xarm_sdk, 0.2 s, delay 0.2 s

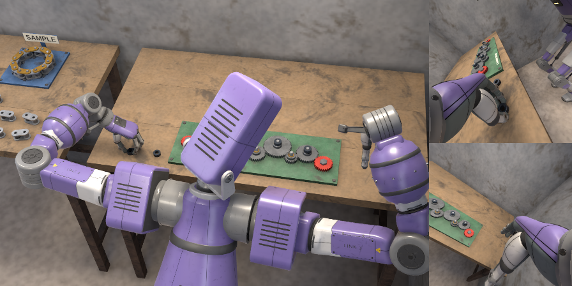R 320 -364 307, 0 0 -100, 100 0 0, 96, tips 15 -12 123, 21 106 124, 4 106 125, -13 107 122. L 398 384 16, 0 0 -100, -24 97 0, 18, tips 15 -29 125, 24 -62 126, 6 -62 126, -10 -40 66. Base. Camera -677 -317 1390, 63 23 -74, 28 -96 -6
right.set_servo_cartesian([319.9, -364.4, 306.7, 180.0, 0.0, 90.0])
right.set_gripper_position(850)
right.move_thumb(14.9, -12.0, 123.1)
right.move_index(21.1, 105.6, 124.2)
right.move_middle(3.9, 106.3, 125.3)
right.move_ring(-12.5, 106.7, 121.6)
left.set_servo_cartesian([398.2, 383.8, 16.3, -180.0, -0.2, -166.3])
left.set_gripper_position(162)
left.move_thumb(15.5, -28.7, 124.7)
left.move_index(24.0, -61.9, 125.9)
left.move_middle(6.1, -62.2, 125.7)
left.move_ring(-9.8, -40.0, 65.9)
base.move(0.0, 0.0, 0.0)

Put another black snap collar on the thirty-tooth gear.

right.set_servo_cartesian([320.1, -364.2, 306.6, 180.0, 0.0, 90.0])
left.set_servo_cartesian([398.4, 383.7, 19.6, -180.0, -0.1, -166.4])
left.set_gripper_position(19)
left.move_thumb(16.5, -44.8, 119.3)
left.move_index(22.7, -55.1, 123.6)
left.move_middle(6.2, -56.0, 122.6)
left.move_ring(-9.8, -40.0, 62.9)
base.move(0.0, -0.1, 0.0)
